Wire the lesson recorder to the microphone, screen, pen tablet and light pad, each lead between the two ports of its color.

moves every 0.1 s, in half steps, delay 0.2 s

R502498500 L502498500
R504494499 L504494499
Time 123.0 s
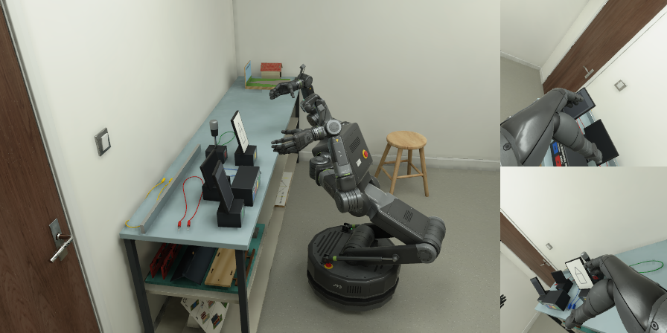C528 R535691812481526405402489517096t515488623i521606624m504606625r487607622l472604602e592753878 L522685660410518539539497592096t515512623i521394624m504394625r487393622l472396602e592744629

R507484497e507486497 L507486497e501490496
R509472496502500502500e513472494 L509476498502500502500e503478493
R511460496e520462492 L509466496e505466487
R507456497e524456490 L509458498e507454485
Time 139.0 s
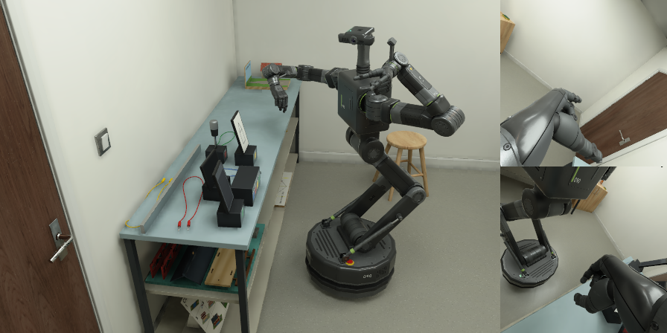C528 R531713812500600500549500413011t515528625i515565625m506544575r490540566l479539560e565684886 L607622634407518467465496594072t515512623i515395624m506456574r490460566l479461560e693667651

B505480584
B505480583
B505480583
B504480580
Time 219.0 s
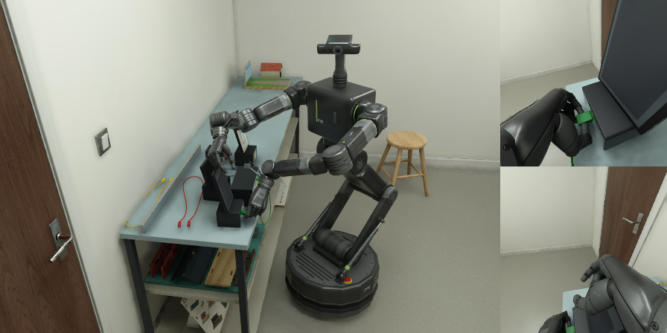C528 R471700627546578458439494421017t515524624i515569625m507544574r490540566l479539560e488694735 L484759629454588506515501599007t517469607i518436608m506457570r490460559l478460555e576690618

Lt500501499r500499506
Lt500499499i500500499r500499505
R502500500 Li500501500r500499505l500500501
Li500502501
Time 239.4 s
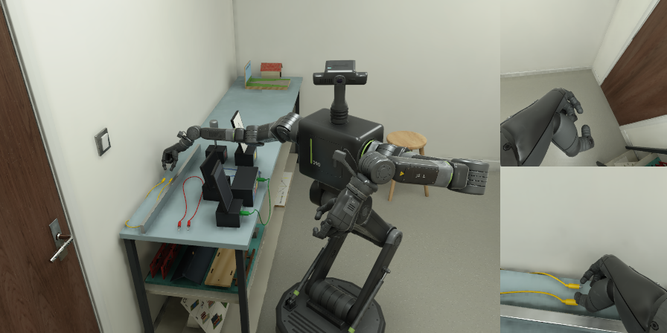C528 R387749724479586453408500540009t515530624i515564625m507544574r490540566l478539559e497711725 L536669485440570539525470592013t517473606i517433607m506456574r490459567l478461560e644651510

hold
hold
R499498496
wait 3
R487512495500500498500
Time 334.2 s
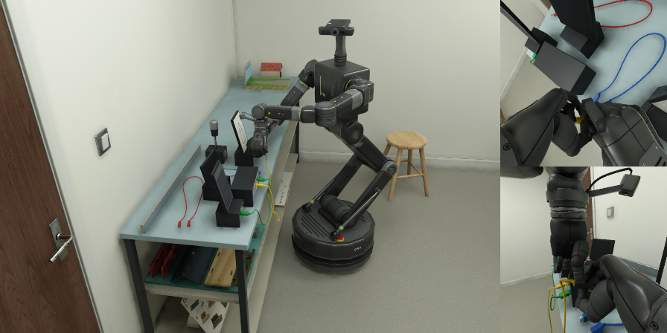C528 R501736724517559421424456452000t518535606i519556608m507545563r490544556l478542550e532734849 L504736725527589536540455580000t518464605i519442608m506456568r490459561l479460555e577678704

Rt501499500i500502500
Rt501498500i500502500 Lt502488493i500515490m500500499l500499499
Rt500496499i499504500
Rt500494501i499508500m500499505r500498503l500498503 Lt502486492i503515490
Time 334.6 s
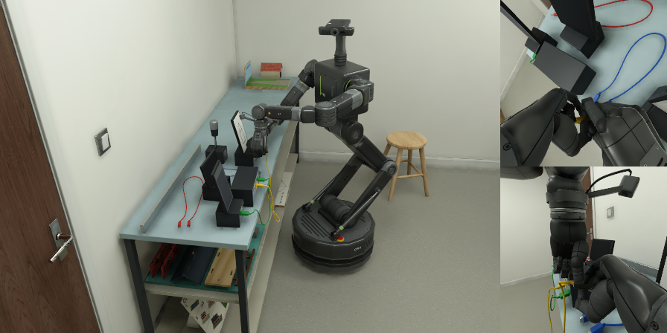C528 R501736724517558421424456452003t518533607i518557608m507545563r490544556l478542550e532734849 L504736725527589536539456580000t518464605i519443608m506456567r490459560l479460555e577678704

Ri499508499m500499506r500499503l500499503 L501498504500500500500i503516490r500499499
Rt499499500i499504500m500500506r500499505l500499504 Lm500499498r500499498l501500498
Rt500503499i500499500m500500506r500499503l500499503 Lt502490495i502512493r500499497l500499498
Ri500498500m500500505r500497504l501497504 L502496500i502511493m500500497l500499498
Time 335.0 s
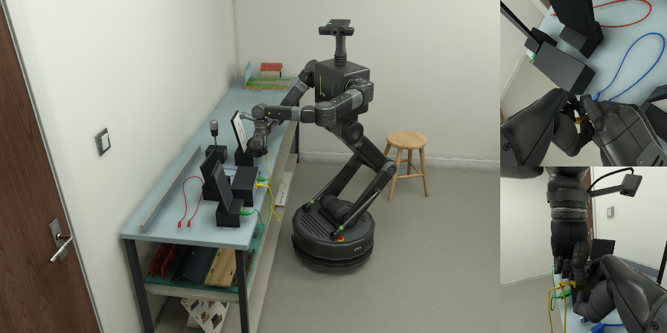C528 R501736724517558421424456452012t518527608i517565608m507544568r490542559l478541553e532734849 L504736726528589536540455580000t518465605i519443608m506456566r490458559l478459554e577678704

Rt500502499m500500504r500499504l501498503 Lt501490495m500500498
Rr500499504l501499504
Rr500500502l500500502
Rm499500501r500500502
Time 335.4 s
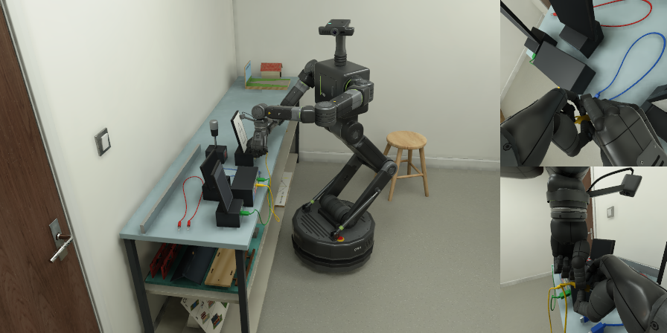C528 R501736724517559421424457452009t518530607i518564608m507544573r490540563l479539557e532734849 L504736726528589536540455580001t518465606i523443608m506456563r490458557l478458552e577678704

Rt500501500m499499501r500500501
Lt504489494i497511493l500500499
Rm500499501
Rm500500501
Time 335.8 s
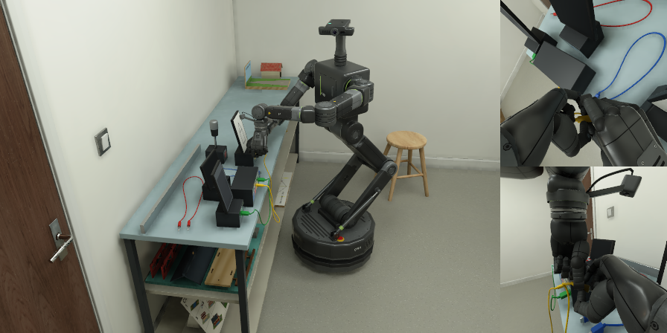C528 R501736724517559421424456452009t518530607i518564608m506544574r490540566l478538559e532734849 L504736725528589536540455580000t516465606i524444608m506455563r490458557l478458551e577678704

Lt505487493i494512492
Rt500502499 Lt506485491i495514490
Lt506483489i497515489
Li501515490
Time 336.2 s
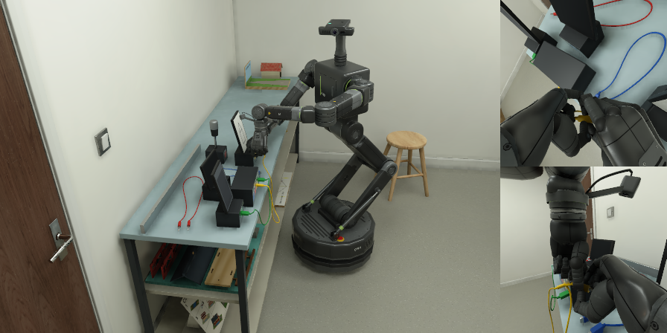C528 R501736724517559421424457452009t518529607i518564608m506544575r490540566l478538559e532734849 L504736726528589536539455580000t516465606i523444608m506455563r490458556l478458551e577678704

Rm500500499 Lt503487493i502512493m500499499r499499499
Rt500499500 Lt502490495i502510495
hold
hold
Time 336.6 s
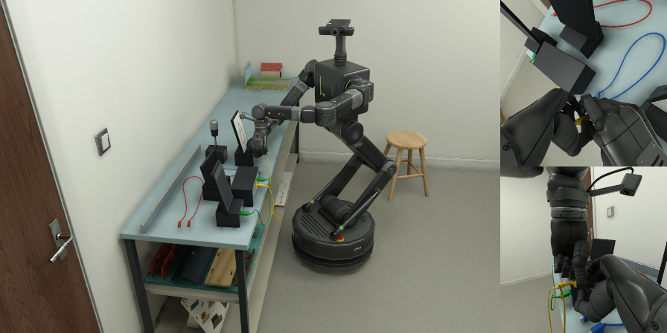C528 R501736724517559421424457452007t518531606i518564608m506543574r490540566l478538559e532734849 L504736726528589536540455580001t520465605i519443608m506455563r490457556l478458551e577678704

Li502510494
hold
hold
hold
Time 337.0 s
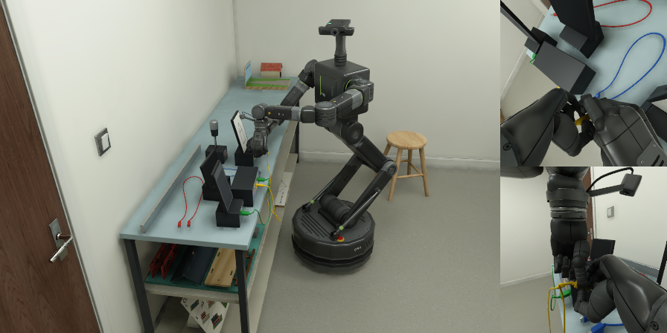C528 R501736724517559421424457452008t518530606i518564608m506543574r490540566l478538559e532734849 L504736726528589536540455580001t521465605i519443608m506454562r489457556l478458550e577678704

Lt500490495i500511493
hold
hold
hold
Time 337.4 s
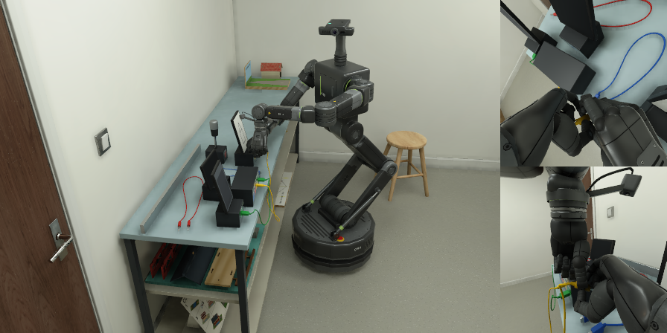C528 R501736724517559421424457452008t518530606i518564608m506543574r490540566l478538559e532734849 L504736726528589536540455580001t521465605i518443608m506454562r489457556l478458550e577678704

hold
hold
hold
hold
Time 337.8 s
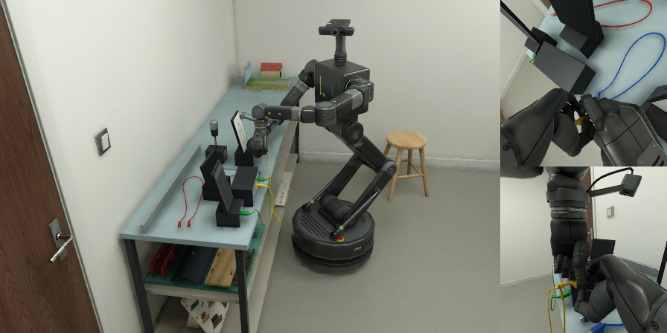C528 R501736724517559421424457452008t518530606i518564608m506543574r490540566l478538559e532734849 L504736726528589536540455580001t520465605i518443608m506454562r489457556l478458550e577678704

hold
R500490510
R498482522
R495470538
R493466547
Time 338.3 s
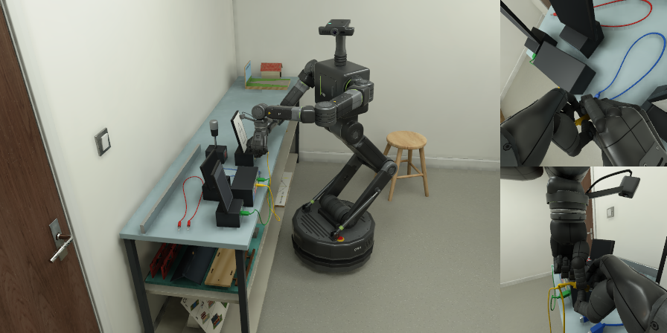C528 R501735725517559421424457452008t518530606i518564608m506543574r490540566l478538559e532734849 L504736725528589536540455580001t520465605i518443608m506454562r489457556l478458550e577678704

R495474534
hold
R500496502
hold
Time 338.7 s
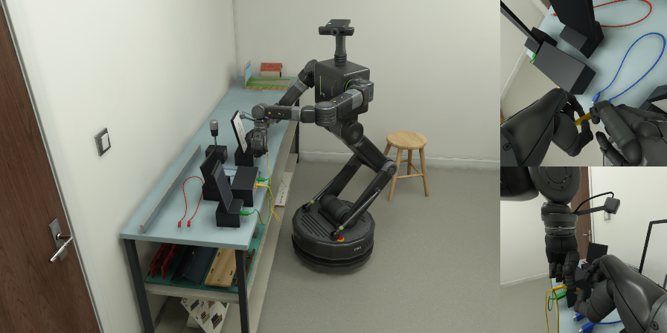C528 R500730732517558421424456452008t518530606i518564608m506543574r490540566l478538559e530733856 L504736726528589536540455580001t520465605i519443608m506454562r489457556l478458550e577678704

R502498502 Lt499490495
R508494514502502502500 L503498507
R515490536507506503500 L504500511497498504500e502494498
R523486558515512505500 L507506518497496507500
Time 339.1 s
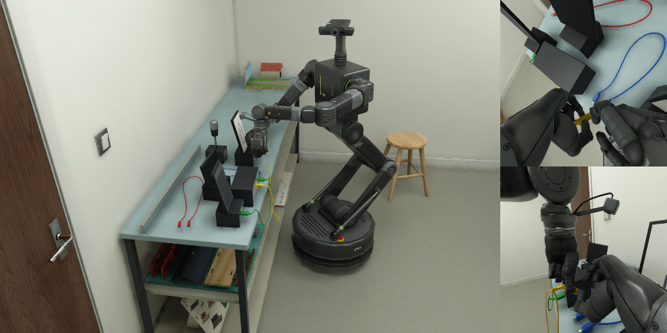C528 R500730733516559421424456452008t518530606i518564608m506543574r490540566l478538559e530734856 L504736726528589536540455580001t519465605i519443608m506454562r489457556l478458550e577678704

R528482577521518508500e517520540 L510508520496496511500
R529482581524522511500e515516538 L512512525494496511500
R526484576526524513500e512510525 L512512525494494511500
R520488567528526514500e508506510 L511512527493494513500
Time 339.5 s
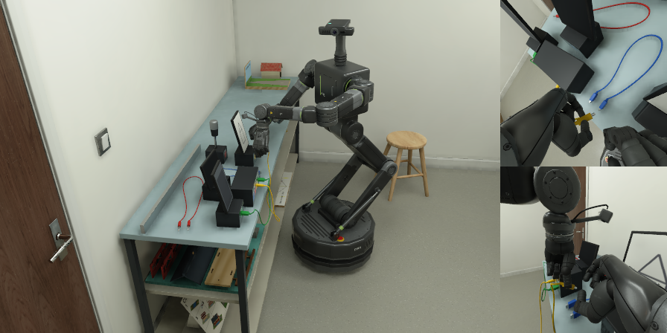C528 R504728745506568427421458454008t518530606i518564608m506543574r490540566l478538559e533737861 L505738729522591534540460582001t519465605i519443608m506454562r489457556l478458550e578678703

R515492558528528512500e504504499 L512514525495494513500
R513496549526528513500e502502488 L512512525495496513500
R510498543526526515500 L512512525496496511500
R505502538526526515500 L513514527494496511500
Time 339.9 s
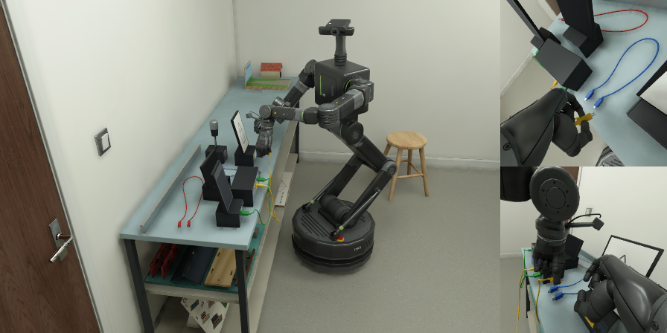C528 R506726758487580441417459462008t518530606i518564608m506543574r490540566l478538559e535739865 L507741734512594531540467585001t519465605i519443608m506454562r489457556l478458550e580679702

R502502533525528517500 L511514527494494511500
R501508529521528518500 L512512525494494511500
R501516529518528522500 L512512525495496513500
R502530533513522527500 L513512527495496513500
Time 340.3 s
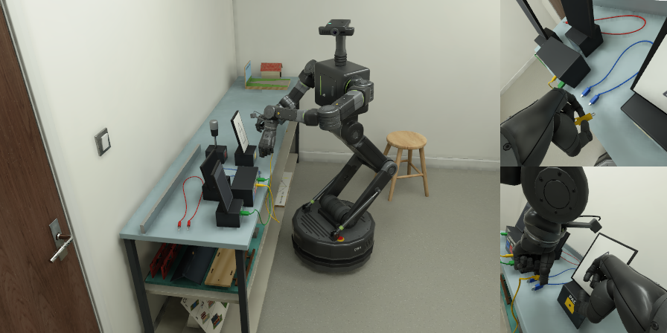C528 R506727767466586461416454472008t518530606i518564608m506543574r490540566l478538559e536739860 L509744739503596527539474588001t519465605i519443608m506454562r489457556l478458550e581682701

R506544540504512531500e518514554 L513514527494496511500
R508550542494496531500e517512589 L513514527494494511500
R509546538487482526500e514502607 L511512527493494513500
R508538532484474521500e509490610 L511512527493496513500
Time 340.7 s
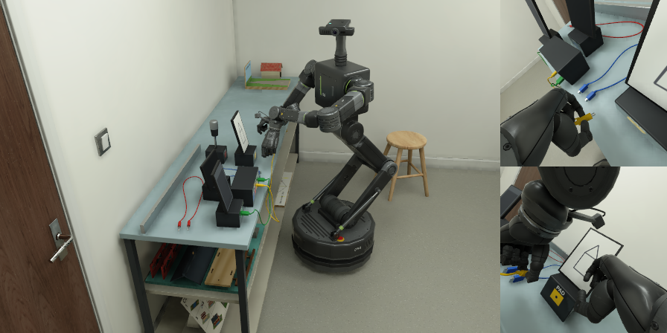C528 R506735775446577468425438478008t518530606i518564608m506543574r490540566l478538559e539742869 L511747744493597523538481590001t519465605i519443608m506454562r489457556l478458550e580684702

R505530525484468517500 L512512525496496511500
R502522519485466515500 L512516525496494511500e490510510
R499516514485466513500 L512514525493494513500
R494510509486464511500 L512514525493496513500
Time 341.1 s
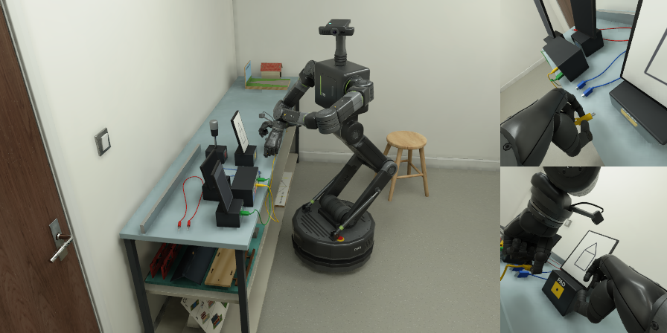C528 R507741779445565448439426471008t518530606i518564608m506543574r490540566l478538559e540739890 L513751749484597519536488592001t519465605i519443608m506454562r489457556l478458550e579687704

R489504504486462511500 L513514525496496511500
R484498497488462510500 L513514525496496511500t499491496i502511493
R482494490488462510500e488476522 L512514525494496511500
R480488488490468508500 L510512520494496511500
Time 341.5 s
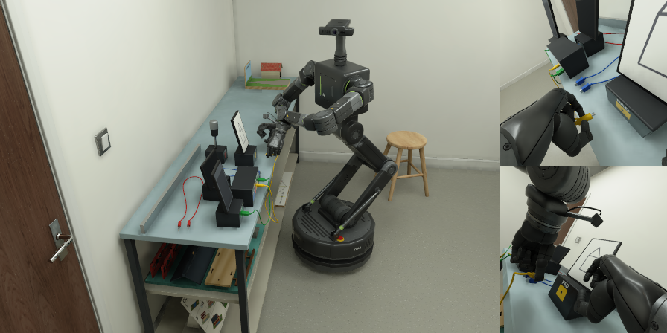C528 R505743780454556432452419466008t518530606i518564608m506543574r490540566l478538559e540734899 L514753753476596515534494594001t519465605i518443608m506454562r489457556l478458550e577689706

R482490488493476507500 L509510516496496509500
R490492490495484503500 L506504509
R497496495
R500496498500498500500 L502498500
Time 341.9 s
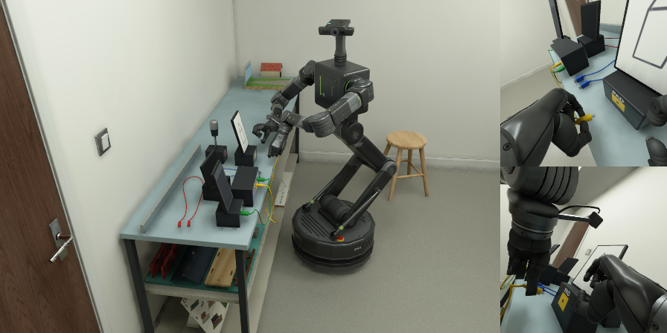C528 R502741777467550420465415462008t518530606i518564608m506543574r490540566l478538559e538731901 L515756757469595511532500595001t517465606i519444608m506454562r489457556l478458550e575693709

hold
L502498500
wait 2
L502498498
R502496498
hold
L502498498
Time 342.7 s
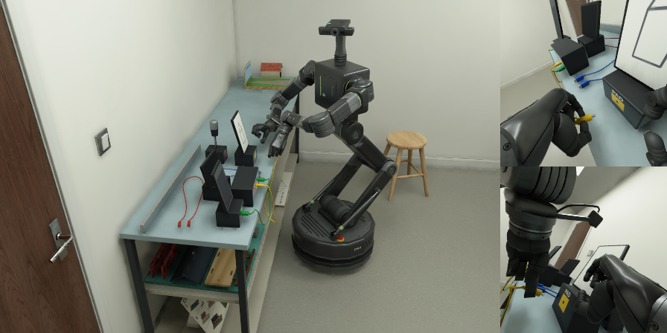C528 R501741777468550419465415461008t518530606i518564608m506543574r490540566l478538559e537731901 L516756757469595511532500595001t517465606i519444608m506454562r489457556l478458550e574693709

R502498498 Lt501490495
hold
R500496502
R489480512500502500500
R477460522498504498500
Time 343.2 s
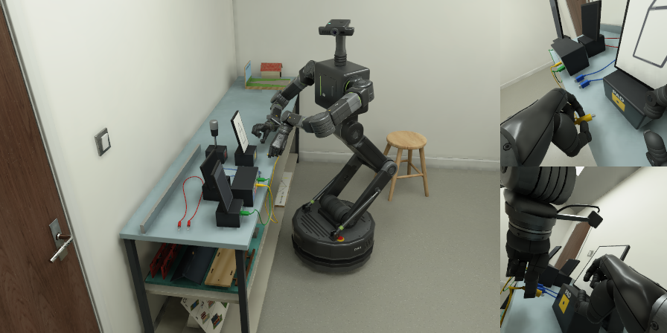C528 R501741776468550419465415461008t518530606i518564608m506543574r490540566l478538559e537731901 L516756757469595511532500595001t517465606i519444608m506454562r489457556l478458550e575693709

R465436532498506498500
R459418535499508496500
R459402531499508496500e456424528
R468394520499510494500e451418519
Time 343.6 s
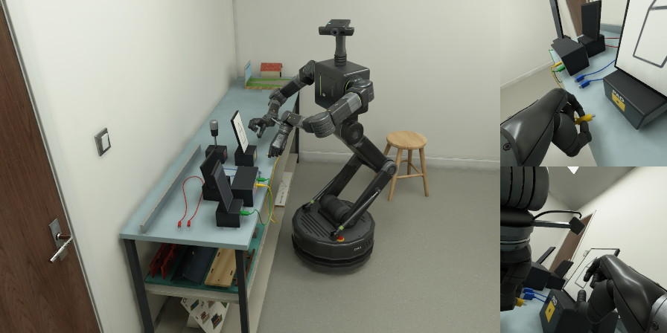C528 R496732781466550420462415463008t518530606i518564608m506543574r490540566l478538559e535726905 L516756757469595511532500595001t517465606i519444608m506454562r489457556l478458550e575693709

R476390508500510492500e450418507
R486390497500510490500e452422497
R492390486502510488500
R498390477505510487500
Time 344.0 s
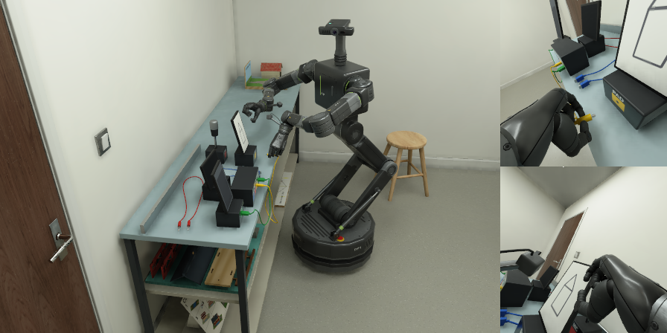C528 R488708785463551423455417467008t518530606i518564608m506543574r490540566l478538559e523707908 L516756757469595511532500595001t517465606i519444608m506454562r489457556l478458550e575693709

R506390467507508483500
R510394461510506482500e449416447
R509400455510502478500e454408442
R508410451514500472500
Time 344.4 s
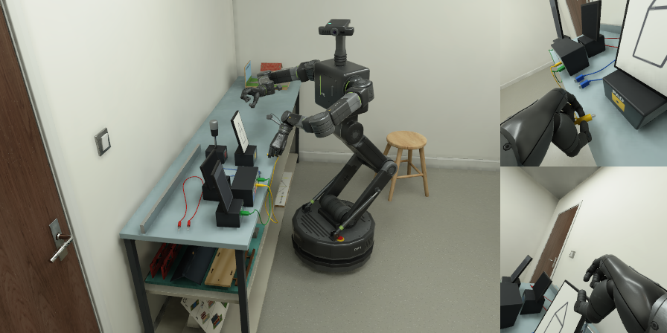C528 R488689780464557427445423467008t518530606i518564608m506543574r490540566l478538559e515695903 L516756757469595511532500595001t517465606i519444608m506454562r489457556l478458550e575693709

R504426450516496469500
R501444453516492469500
R494462460514488468500
R491476464515486466500
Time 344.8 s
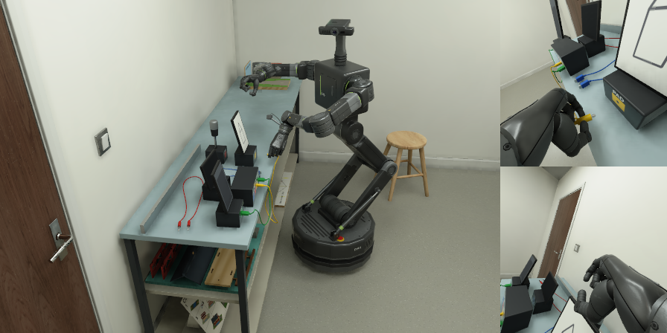C528 R489672769479572434431441458008t518530606i518564608m506543574r490540566l478538559e507674887 L516756757469595511532500595001t517465606i519444608m506454562r489457556l478458550e575693709

R486492469513484466500
R485504473512482468500
R484516477510482467500
R484526479508482467500 Lt502490495
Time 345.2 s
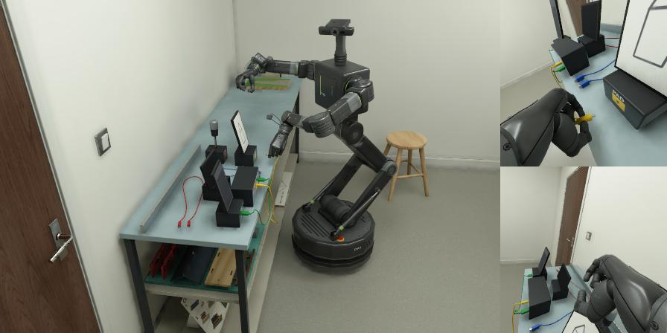C528 R487670763501580440425460446008t518530606i518564608m506543574r490540566l478538559e506667881 L516756757469595511532500595001t517465606i519444608m506454562r489457556l478458550e575693709

R485540483508482469500
R486552487508482469500
R489562494506482469500e496534477
R492570498506482471500
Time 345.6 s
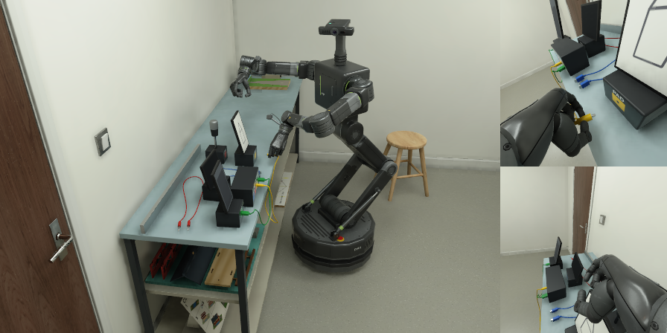C528 R485676759527581447427481435008t518530606i518564608m506543574r490540566l478538559e504669875 L516756757469595511532500595001t518465606i519444608m506454562r489457556l478458550e575693709

R497564504505486476500
R501548504503490484500
R503526505502496492500
R504508501
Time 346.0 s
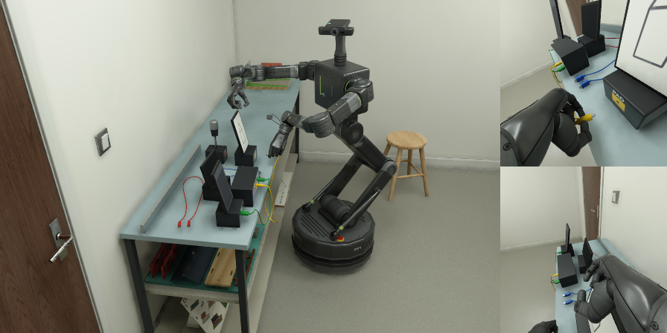C528 R484689759547575454433498426008t518530606i518564608m506543574r490540566l478538559e504676870 L516756757469595511532500595001t518465606i519444608m506454562r489457556l478458550e575693709

hold
R502496500500500500500
R502498500
hold
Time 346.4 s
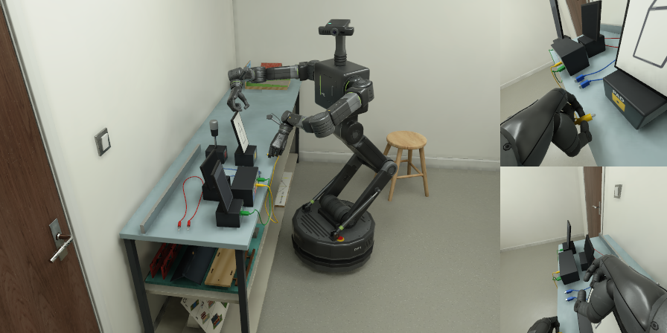C528 R484692760550574455434500425008t518530606i518564608m506543574r490540566l478538559e504679870 L516756757469595511532500595001t518465606i519444608m506454562r489457556l478458550e575693709

R502504500 L493500503500496502500
R502512500 L480504506499490504500
R502520500 L470506508501486504500
R502524500 L466506510501486504500
R502520500 L466506510501486506500e478506530
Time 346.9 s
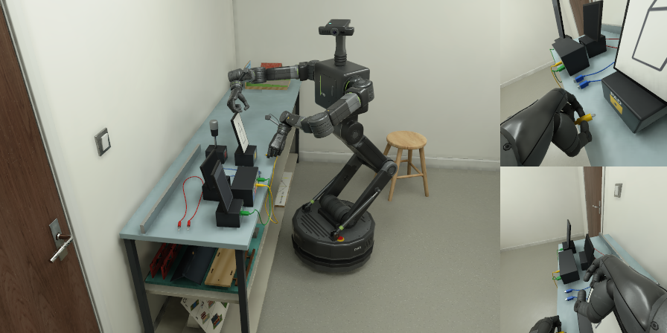C528 R484694760550574455433500425008t518530606i518564608m506543574r490540566l478538559e504680870 L513757758467594509528500596001t518465606i519444608m506454562r489457556l478458550e573694711

L466506510501486506500
L472502507501488504500
L483500505
L489498502
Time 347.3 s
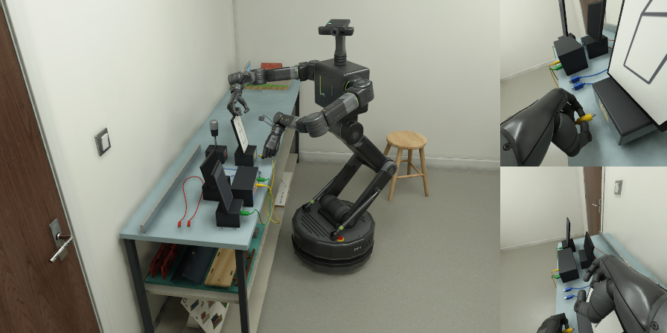C528 R484697760550574455433500425008t518530606i518564608m506543574r490540566l478538559e504682870 L505758759463593506518500598001t518465606i519444608m506454562r489457556l478458550e569696717

L494498501
R502500500 L496498501
R502506500 L496498501
R502512500 L496498501500498500500
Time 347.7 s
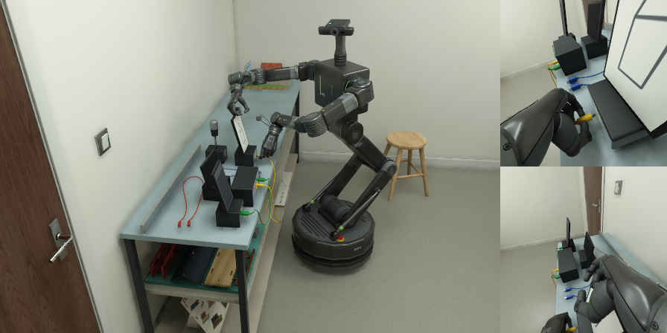C528 R484697760550574455433500425008t518530606i518564608m506543574r490540566l478538559e504682870 L502759760463593506516500599001t518465606i519444608m506454562r489457556l478458550e567697720

R502514500 L498496502
R504518501 L500496502
R502524500502500498500 L500496502
R502526498l501501501 L498496500i502510494
